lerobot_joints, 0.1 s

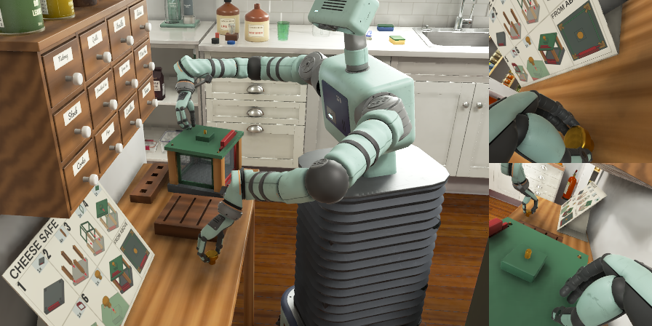R joints 46 73 -25 92 135 -86 5, 510 -300 930, -25 23 -94, 68 73 0, 14, tips 12 26 105, 18 52 105, 4 53 105. L joints 78 60 -88 108 64 -88 133, 542 224 782, 0 -1 -100, -90 -45 1, 25, tips 13 -21 104, 18 -58 105, 3 -59 105. Torso joints 194. Base. Camera 712 1263 1583, -22 -86 -45, -97 24 0
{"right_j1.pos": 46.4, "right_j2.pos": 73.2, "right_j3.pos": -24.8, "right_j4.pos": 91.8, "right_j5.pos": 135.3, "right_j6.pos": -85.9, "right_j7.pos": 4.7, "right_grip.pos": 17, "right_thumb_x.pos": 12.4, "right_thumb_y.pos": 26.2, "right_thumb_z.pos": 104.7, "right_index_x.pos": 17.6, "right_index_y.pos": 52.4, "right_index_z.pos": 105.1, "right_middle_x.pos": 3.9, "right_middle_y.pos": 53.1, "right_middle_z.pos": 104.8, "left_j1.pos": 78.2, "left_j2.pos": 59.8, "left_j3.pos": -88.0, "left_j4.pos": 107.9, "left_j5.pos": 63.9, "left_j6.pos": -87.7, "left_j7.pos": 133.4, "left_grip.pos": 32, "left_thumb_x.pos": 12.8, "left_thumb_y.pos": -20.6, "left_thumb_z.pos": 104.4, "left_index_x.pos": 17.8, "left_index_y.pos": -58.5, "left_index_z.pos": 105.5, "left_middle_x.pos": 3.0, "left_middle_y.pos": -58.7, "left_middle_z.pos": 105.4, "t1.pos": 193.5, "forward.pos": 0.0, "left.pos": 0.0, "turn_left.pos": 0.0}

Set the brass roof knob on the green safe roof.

{"right_j1.pos": 46.3, "right_j2.pos": 73.1, "right_j3.pos": -24.8, "right_j4.pos": 91.7, "right_j5.pos": 135.3, "right_j6.pos": -85.8, "right_j7.pos": 4.6, "right_grip.pos": 17, "right_thumb_x.pos": 12.2, "right_thumb_y.pos": 26.3, "right_thumb_z.pos": 104.1, "right_index_x.pos": 17.6, "right_index_y.pos": 51.9, "right_index_z.pos": 104.9, "right_middle_x.pos": 3.9, "right_middle_y.pos": 53.2, "right_middle_z.pos": 104.7, "left_j1.pos": 82.6, "left_j2.pos": 57.6, "left_j3.pos": -88.2, "left_j4.pos": 110.7, "left_j5.pos": 68.5, "left_j6.pos": -91.9, "left_j7.pos": 135.0, "left_grip.pos": 13, "left_thumb_x.pos": 12.8, "left_thumb_y.pos": -31.6, "left_thumb_z.pos": 102.4, "left_index_x.pos": 17.9, "left_index_y.pos": -49.5, "left_index_z.pos": 103.5, "left_middle_x.pos": 4.0, "left_middle_y.pos": -53.7, "left_middle_z.pos": 104.4, "t1.pos": 194.0, "forward.pos": 0.0, "left.pos": 0.0, "turn_left.pos": 0.0}
